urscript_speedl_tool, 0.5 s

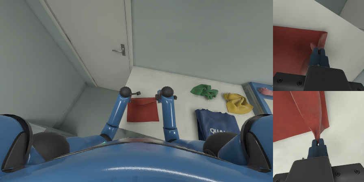R 191 698 367, 0 96 29, -1 -29 96, 4. L -70 708 373, 0 96 30, -1 -30 96, 4. Base. Head 0 57. Camera 1652, 0 84 54, 100 0 0

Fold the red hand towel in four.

speedl(in_tool([-0.005, -0.139, 0.043, 0.26, 0.00, 0.00]), a=5) # right
rq_move(251) # right
speedl(in_tool([0.001, -0.130, 0.040, 0.24, 0.00, 0.00]), a=5) # left
rq_move(251) # left
set_base([0.000, 0.000, 0.000])
set_head([0.00, 0.00])
